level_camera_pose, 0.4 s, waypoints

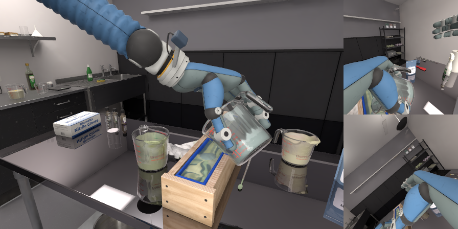R 309 -22 285, -45 26 86, 87 -11 48, 154, tips 26 -17 196, 37 167 198, 7 168 200, -22 168 194. L 178 199 450, 42 85 -31, -78 16 -61, 109, tips 26 -12 198, 36 -147 203, 7 -148 200, -22 -150 194. Camera 1315, -1 32 95, 100 2 0
R577494321455526586587489548154t500500500i500500500m500500500r500500500 L544550363542585469422516439109t500500500i500500500m500500500r500500500

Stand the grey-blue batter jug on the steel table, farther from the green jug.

L519541370519598497412515454094t499480499m501515500r500503500
